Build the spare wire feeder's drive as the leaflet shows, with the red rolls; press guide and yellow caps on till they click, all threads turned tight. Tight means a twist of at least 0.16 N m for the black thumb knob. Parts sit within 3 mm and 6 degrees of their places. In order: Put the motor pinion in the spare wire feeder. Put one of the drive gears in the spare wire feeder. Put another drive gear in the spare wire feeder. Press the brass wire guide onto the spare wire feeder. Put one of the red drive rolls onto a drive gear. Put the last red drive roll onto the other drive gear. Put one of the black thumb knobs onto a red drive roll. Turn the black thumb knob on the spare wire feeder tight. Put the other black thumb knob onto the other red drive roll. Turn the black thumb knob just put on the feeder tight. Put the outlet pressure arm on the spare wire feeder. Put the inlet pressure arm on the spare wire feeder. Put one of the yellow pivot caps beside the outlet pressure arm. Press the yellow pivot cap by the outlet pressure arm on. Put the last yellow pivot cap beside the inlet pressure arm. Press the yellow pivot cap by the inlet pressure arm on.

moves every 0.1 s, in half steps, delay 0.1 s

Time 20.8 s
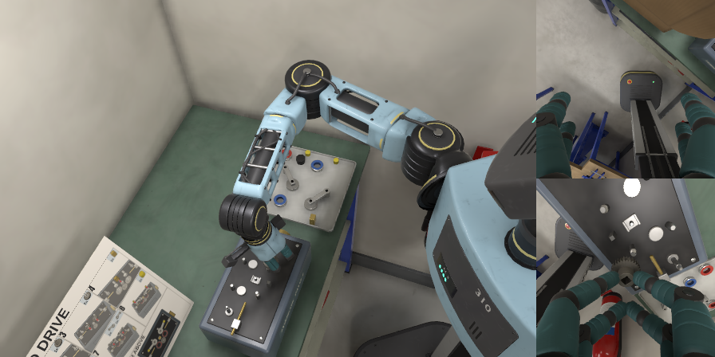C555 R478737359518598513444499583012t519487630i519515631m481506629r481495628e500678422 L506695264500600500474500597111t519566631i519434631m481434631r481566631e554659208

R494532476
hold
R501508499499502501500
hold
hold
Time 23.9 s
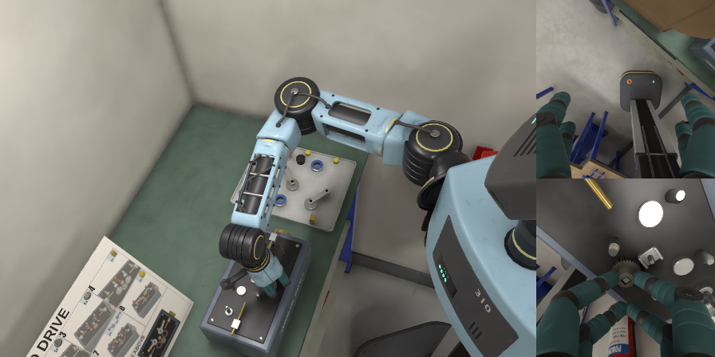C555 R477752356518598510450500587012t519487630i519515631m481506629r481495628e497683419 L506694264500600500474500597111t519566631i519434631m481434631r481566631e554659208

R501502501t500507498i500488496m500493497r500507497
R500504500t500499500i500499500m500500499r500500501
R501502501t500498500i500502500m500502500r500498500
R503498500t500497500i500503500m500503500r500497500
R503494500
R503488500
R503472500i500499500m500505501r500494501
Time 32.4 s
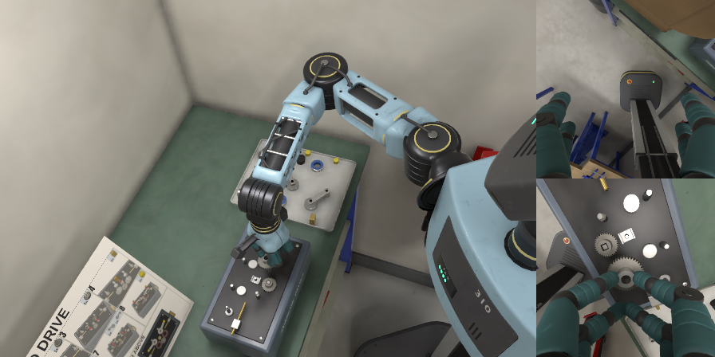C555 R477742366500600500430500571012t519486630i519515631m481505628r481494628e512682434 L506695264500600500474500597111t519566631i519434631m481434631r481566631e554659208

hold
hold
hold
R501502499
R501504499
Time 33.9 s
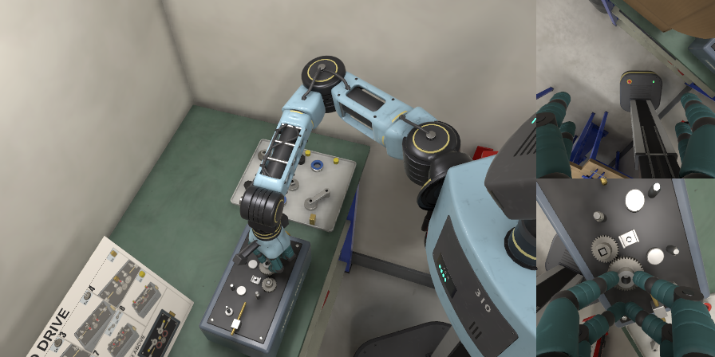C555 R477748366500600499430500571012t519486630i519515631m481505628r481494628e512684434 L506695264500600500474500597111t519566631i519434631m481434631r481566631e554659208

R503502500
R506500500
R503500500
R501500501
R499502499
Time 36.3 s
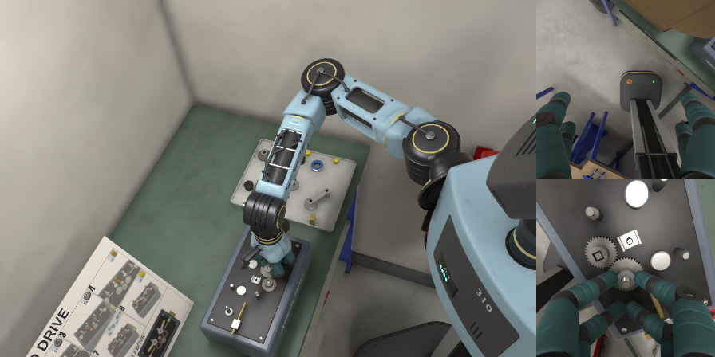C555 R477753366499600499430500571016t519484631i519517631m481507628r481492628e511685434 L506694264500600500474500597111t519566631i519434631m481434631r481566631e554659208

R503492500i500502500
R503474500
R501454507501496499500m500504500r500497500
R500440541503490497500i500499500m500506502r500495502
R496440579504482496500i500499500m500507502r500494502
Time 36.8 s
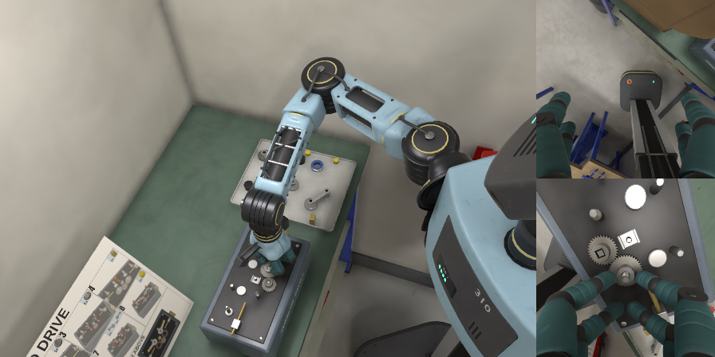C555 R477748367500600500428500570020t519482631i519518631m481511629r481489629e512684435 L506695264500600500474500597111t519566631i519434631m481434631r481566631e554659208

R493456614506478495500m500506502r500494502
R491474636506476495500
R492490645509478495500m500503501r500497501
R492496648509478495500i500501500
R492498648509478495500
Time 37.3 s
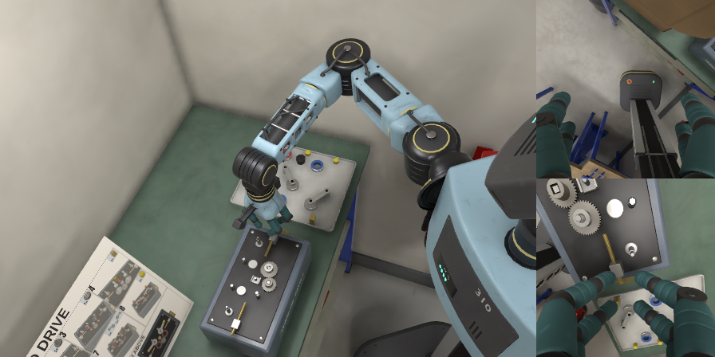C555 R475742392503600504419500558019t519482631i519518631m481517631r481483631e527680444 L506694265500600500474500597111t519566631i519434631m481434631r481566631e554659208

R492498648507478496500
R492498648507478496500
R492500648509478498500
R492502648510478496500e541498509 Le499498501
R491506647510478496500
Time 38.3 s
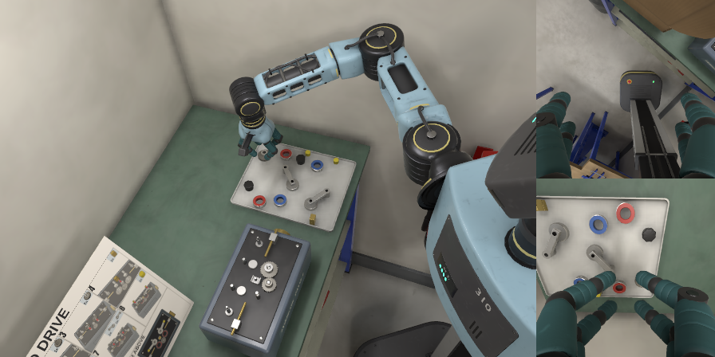C555 R470749449505599513405501531020t519482631i519518631m481518631r481482631e542678448 L506694265500600500474500597111t519566631i519434631m481434631r481566631e554659208

R493580620510478499500
R494586609510478499500
R495588592511478501500
R497580562
R501568534507490502500
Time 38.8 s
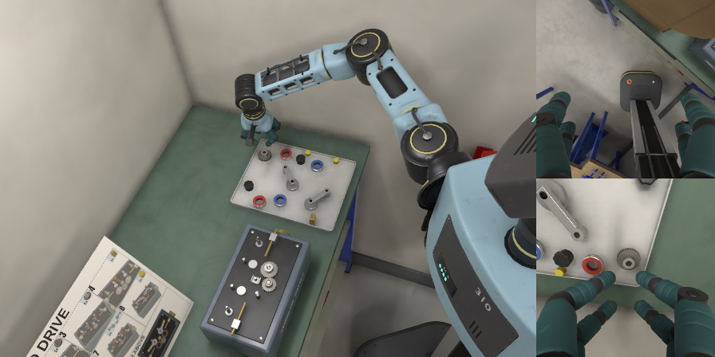C555 R468765469504598519402501518020t519482631i519518631m481518631r481482631e535680446 L506694265500600500474500597111t519566631i519434631m481434631r481566631e554659208

R504546513
hold
hold
hold
hold
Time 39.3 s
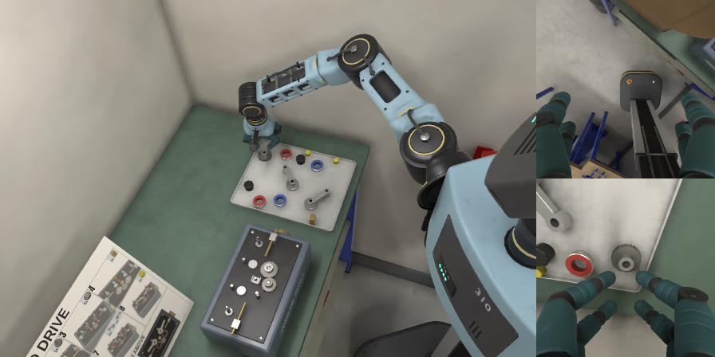C555 R468771471504598521401500516020t519482631i519518631m481518631r481482631e533681446 L506694265500600500474500597111t519566631i519434631m481434631r481566631e554659208

hold
R500506497
R500516497
R500524497
R501528499
R503526500
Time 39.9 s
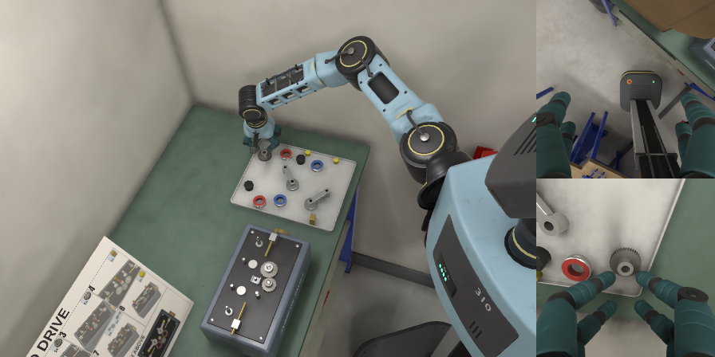C555 R468775471504598521401500516020t519482631i519518631m481518631r481482631e531682445 L506694265500600500474500597111t519566631i519434631m481434631r481566631e554659208

R501522499
R503516500
R503512497
hold
hold
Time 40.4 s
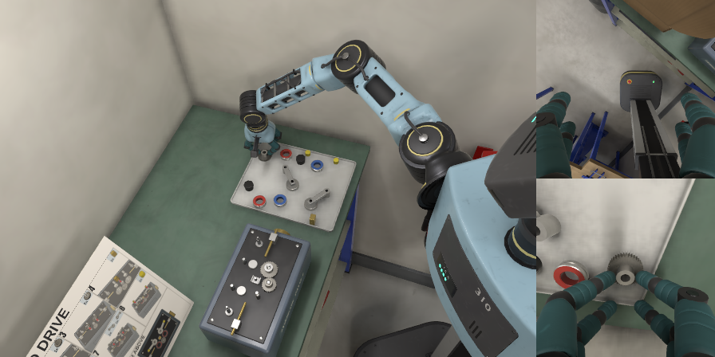C555 R468778471504598521401500516020t519482631i519518631m481518631r481482631e529683444 L506694265500600500474500597111t519566631i519434631m481434631r481566631e554659208

R501498499
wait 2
Rt500505500i500496500m500495500r500505500
hold
Rt500502500i500496500
Rt500498500i500501500m500495500r500505500
Rt500506498i500492497m500493497r500507497
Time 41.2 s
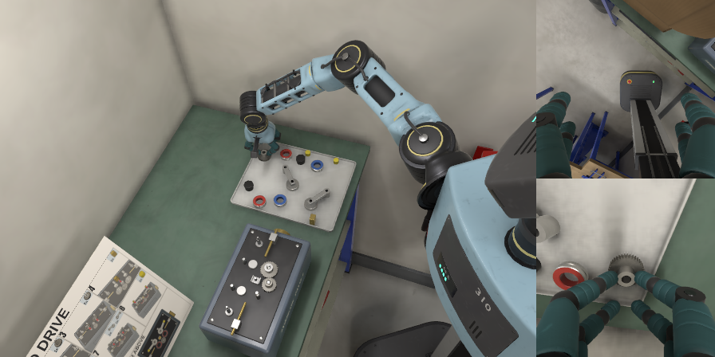C555 R468778471504598521401500516016t519485631i519517631m481513631r481486631e529684444 L506694265500600500474500597111t519566631i519434631m481434631r481566631e554659208

Rt500512495i500484493m500486493r500514493
Rt500516494i500477490m500481490r500519490
Rt500514494m500485492r500514492
Rt500514494r500513493
Ri500478490
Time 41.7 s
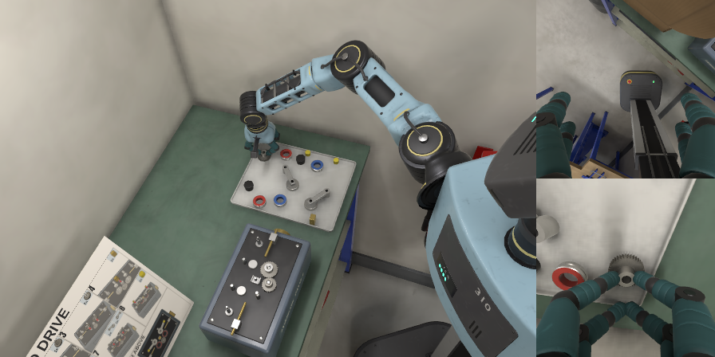C555 R468778471503598521401500516012t519487630i519515631m481505628r481494628e529684444 L506694265500600500474500597111t519566631i519434631m481434631r481566631e554659208

hold
hold
R501474499
R503448494499496501500
R502422476499482501500
R504408451500468500500
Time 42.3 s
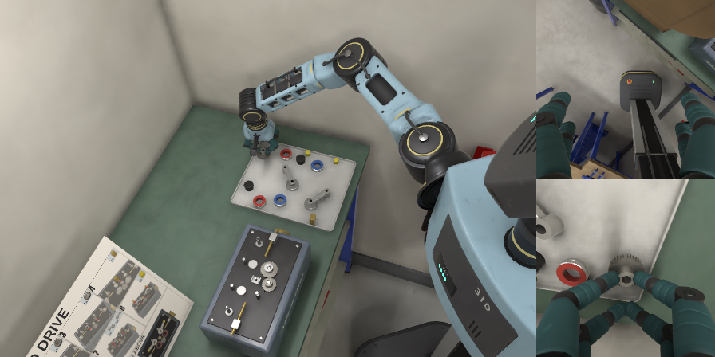C555 R468773470503598521401500513012t519487630i519515631m481505628r481494628e532681446 L505695265500600500474500597111t519566631i519434631m481434631r481566631e554659208

R501410421500456500500
R499418398500452500500e545484513
R497428381500450500500e532492509
R496434371500448500500e522496507
R497438367500448500500e511500503
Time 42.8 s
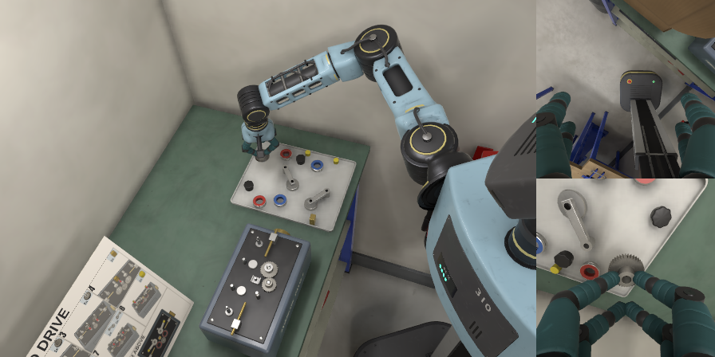C555 R467757451496598521402499482012t519487630i519515631m481505628r481494628e541678448 L506694265500600500474500597111t519566631i519434631m481434631r481566631e554659208

R498440364499448499500
R499440363499448499500
R498440361499448499500
R496440363500448500500
R496444363500448500500
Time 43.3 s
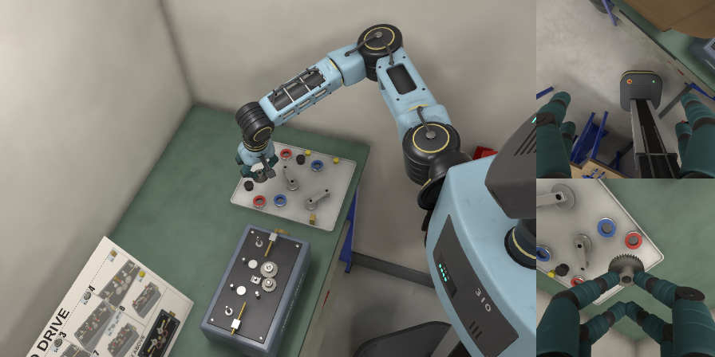C555 R466746425489598519413500450012t519487630i519515631m481505628r481494628e540678448 L506694265500600500474500597111t519566631i519434631m481434631r481566631e554659208

R498452361500448500500
R498460358499448499500
R498470356499448499500
R497480354499448499500
R497486354500448500500
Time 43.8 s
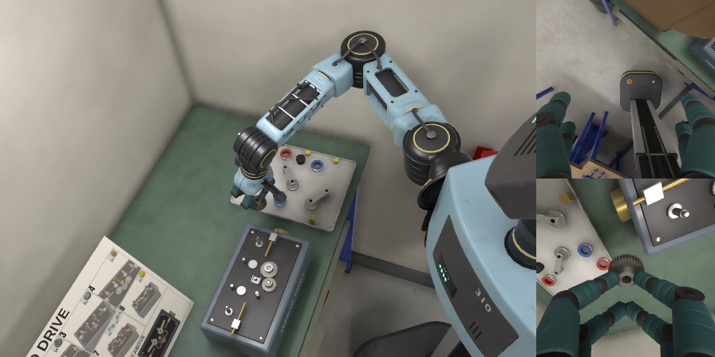C555 R465738398484598514436500423012t519487630i519515631m481505628r481494628e528679444 L506694265500600500474500597111t519566631i519434631m481434631r481566631e554659208

R497490354499448501500e407510452
R498490353499448501500e408504446
R498490353499448501500
R497492354500448500500
R498494358500450500500
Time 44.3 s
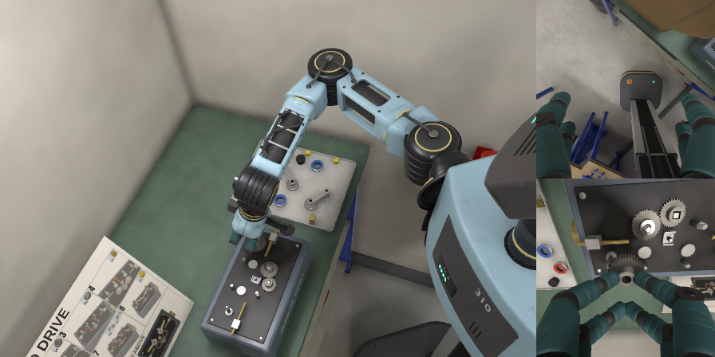C555 R464737369479598508466500406012t519487630i519515631m481505628r481494628e510681433 L506694264500600500474500597111t519566631i519434631m481434631r481566631e554659208

R497500367499452499500
R498508385497456500500
R499522416497466500500
R501534450499478501500
R502530479
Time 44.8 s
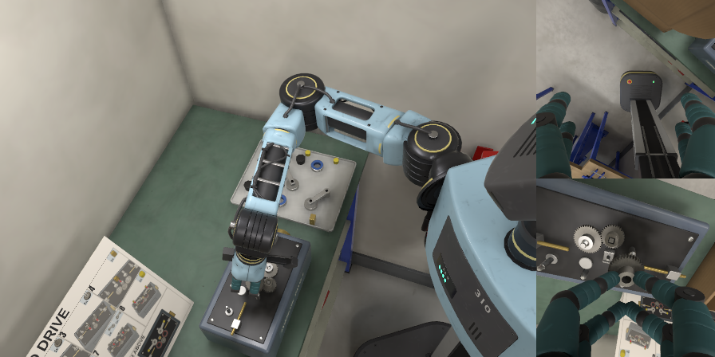C555 R463739348479598502493500400012t519487630i519515631m481505628r481494628e499684420 L506695264500600500474500597111t519566631i519434631m481434631r481566631e554659208

hold
R503506500499498501500
hold
hold
hold
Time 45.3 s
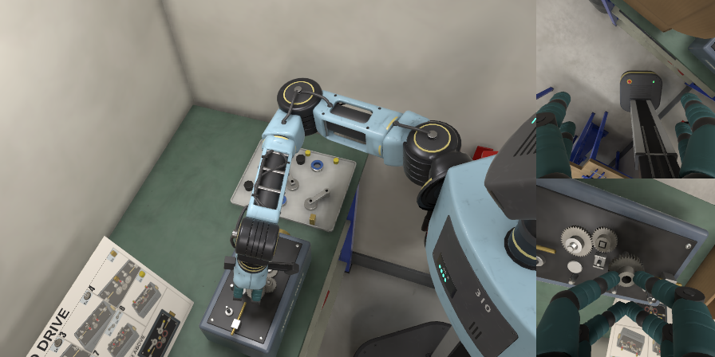C555 R463742348478598501495500400012t519487630i519515631m481505628r481494628e498685420 L506695264500600500474500597111t519566631i519434631m481434631r481566631e554659208

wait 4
R504500502
R504504502
R504506502
R504510502
R504512502
R503514500
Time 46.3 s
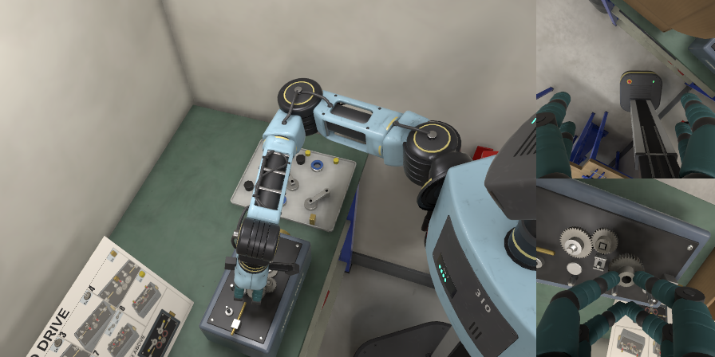C555 R463743348478598501495500400012t519487630i519515631m481505628r481494628e499685420 L506695264500600500474500597111t519566631i519434631m481434631r481566631e554659208

R503514500
R503514500
R503512500t500513495i500477489
R503508500
R501506499
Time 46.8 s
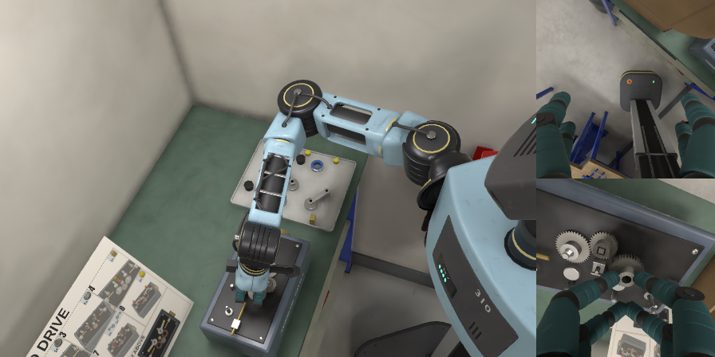C555 R464746348478598501495500400012t519487630i519515631m481505628r481494628e499686420 L506695264500600500474500597111t519566631i519434631m481434631r481566631e554659208

R501504499
hold
R504502502
hold
R503500503
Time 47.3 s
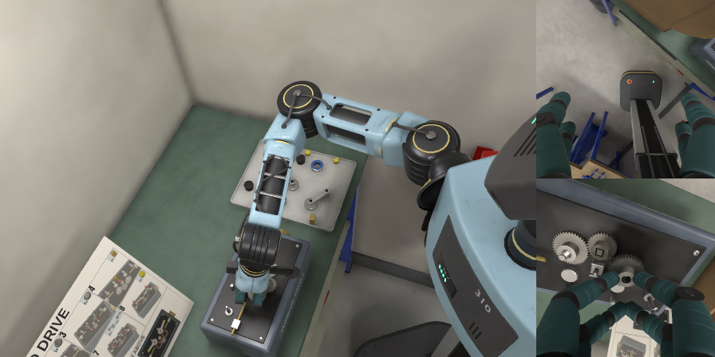C555 R464747348478598501495500400012t519487630i519515631m481505628r481494628e499687420 L506695264500600500474500597111t519566631i519434631m481434631r481566631e554659208

R500500503
R500500500
R501504499
R503508500
R503510500
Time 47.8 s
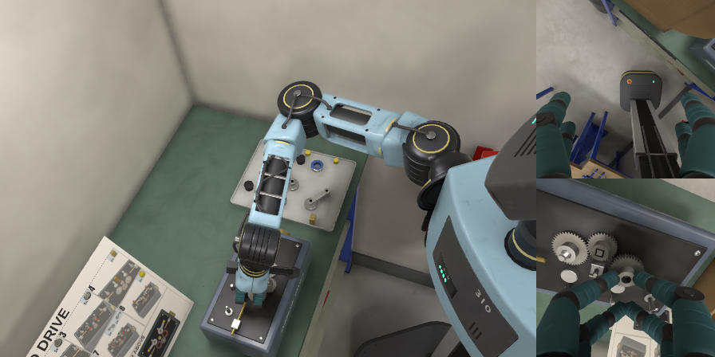C555 R463748348478598501495500400012t519487631i519515631m481505628r481494628e499687420 L506695264500600500474500597111t519566631i519434631m481434631r481566631e554659208

R503512500
R503512500
R503514500
R503514500
R504514502
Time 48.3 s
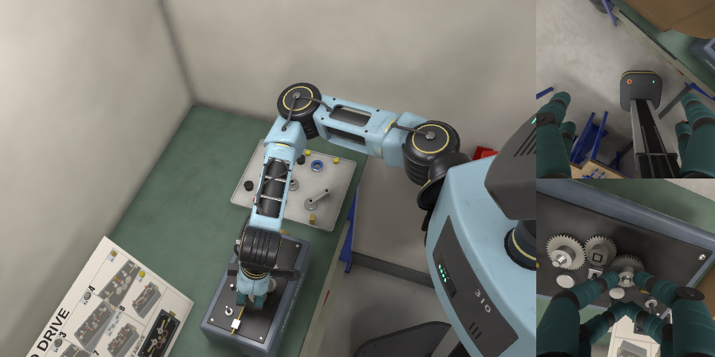C555 R463751348478598501495500400012t519487631i519515631m481505628r481494628e499688420 L506695264500600500474500597111t519566631i519434631m481434631r481566631e554659208

R504512502
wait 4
R503504500t500507498i500488496m500493497r500507497
Rt500499500i500499500m500501500r500501500
R501502501t500498500i500502500m500502500r500498500
R501500501t500497500i500503500m500503500r500497500
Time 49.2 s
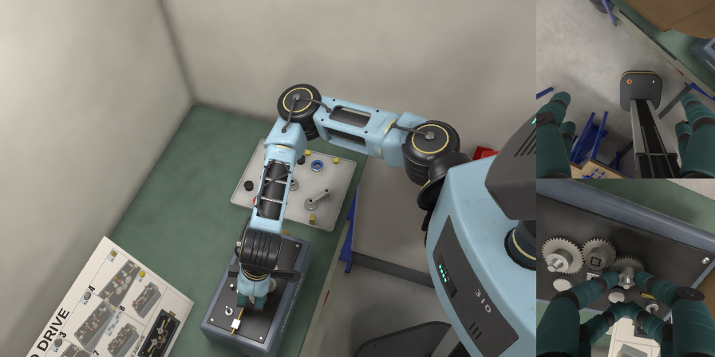C555 R463752348478598501495500400015t518485631i519516631m481507628r481493628e499688419 L506695264500600500474500597111t519566631i519434631m481434631r481566631e554659208

R501498501
R501492501i500502500
R503474503500500500500
R507452507500502500500e502478509
R524440538499506496500i500499500m500505501r500495501e521468532
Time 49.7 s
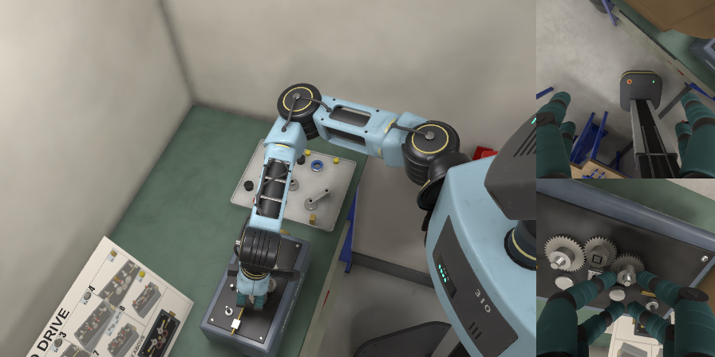C555 R464749348478598501495500400019t519483631i519519631m481509628r481491628e499687420 L506695264500600500474500597111t519566631i519434631m481434631r481566631e554659208

R541440574500510492500t500499500m500507502r500493502
R558456607499514487500m500507502r500493502
R567474626499514487500m500505502r500495502
R571488633499514487500
R573498636499514487500m500502501r500498501
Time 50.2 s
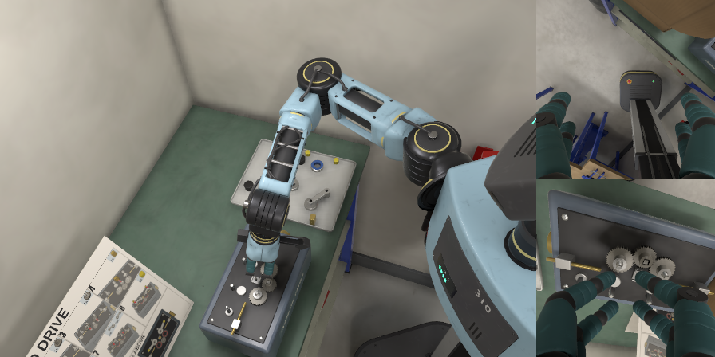C555 R473741367484599501487499401019t519482631i519518631m481517631r481483631e513682436 L506694264500600500474500597111t519566631i519434631m481434631r481566631e554659208

R575506635499514487500
R573516633499514487500
R571536628499514487500
R565556622499514487500
R560580610499514487500
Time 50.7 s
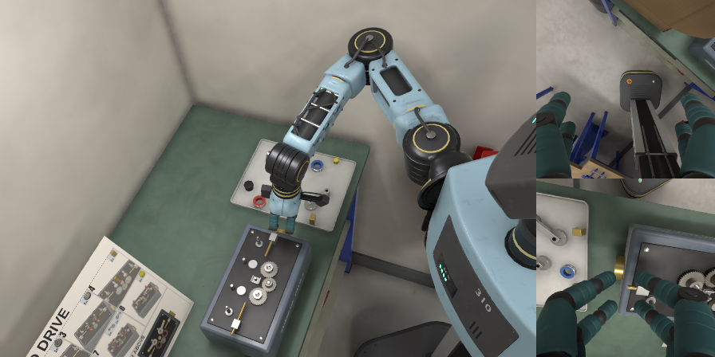C555 R486746392492600501478499403019t519482631i519518631m481518631r481483631e541677448 L506694264500600500474500597111t519566631i519434631m481434631r481566631e554659208

R554596600499514487500e570486509
R549604586499514490500e547490503
R541606571499512490500e521498502
R529594547
R517576525500506497500
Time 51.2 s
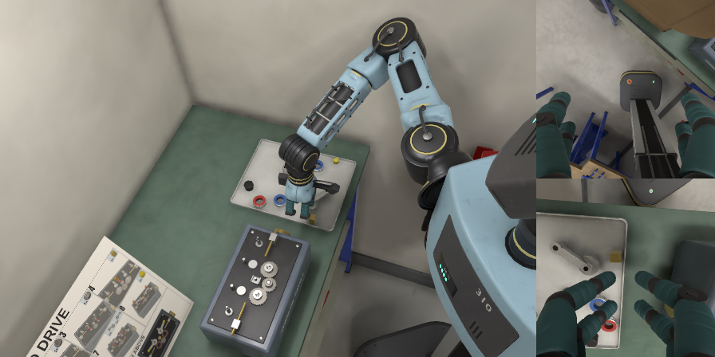C555 R495765409500600500469500405019t519482631i519518631m481518631r481482631e550676449 L506694265500600500474500597111t519566631i519434631m481434631r481566631e554659208

R508548509
R504524502500502500500
hold
hold
hold
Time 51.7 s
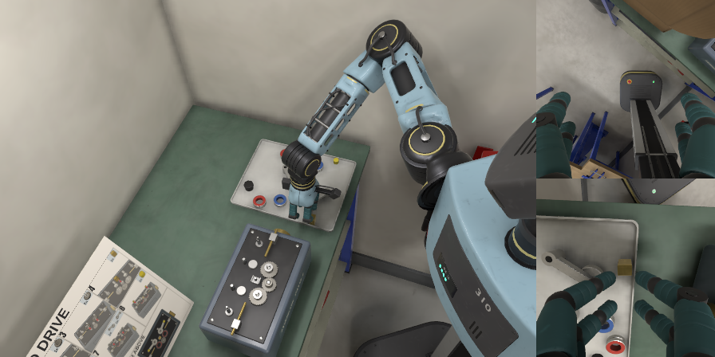C555 R496772410500600500468500405019t519482631i519518631m481518631r481482631e548676449 L506694265500600500474500597111t519566631i519434631m481434631r481566631e554659208

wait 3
R501498499
hold
R501498499
hold
R501498499
hold
R501498499
hold
R503502500500502500500t500497501i500503501m500504500r500496500
R504512502500506500500
R506520503501508499500t500497500i500503500m500503500r500497500
R504528502
